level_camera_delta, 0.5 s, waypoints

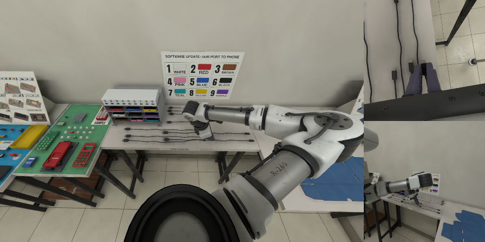R 151 557 380, 50 87 4, 7 0 -100, 11. Base. Head 0 49. Camera 619, 0 75 66, 100 0 0

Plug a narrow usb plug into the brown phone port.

R520370530504435492489 B500500500 E499500
